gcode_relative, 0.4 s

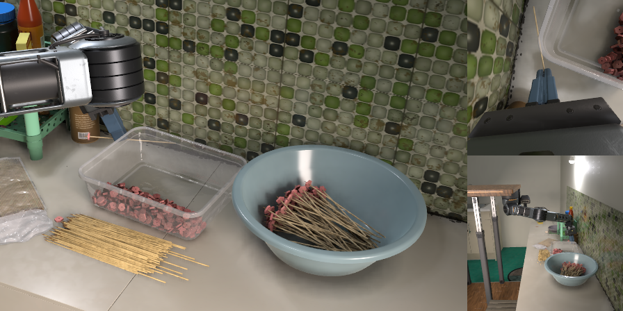R 869 -141 58, 16 -34 -93, -91 -41 -1, 1. Camera -210 -782 794, 80 28 -53, 36 -93 5

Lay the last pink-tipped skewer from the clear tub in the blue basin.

G91 G1 X3.3 Y5.9 Z56.2 A1.5 B1.0 C0.7 S0.2
